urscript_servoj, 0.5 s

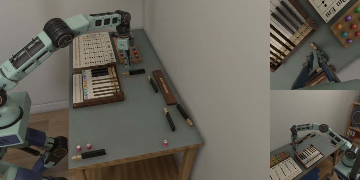R joints -13 56 30 53 -28 74 -114, 638 287 88, 7 0 -100, 47 88 4, 15. Torso joints 222. Base. Camera 458 -790 839, 15 74 -66, 98 -21 -1
servoj([-0.2289, 0.9705, 0.5242, 0.9199, -0.4846, 1.2838, -1.9861])
rq_move(228)
set_torso([0.222])
set_base([0.000, 0.000, 0.0000])

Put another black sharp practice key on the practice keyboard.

servoj([-0.2262, 1.0671, 0.5802, 0.8173, -0.5755, 1.2894, -2.4754])
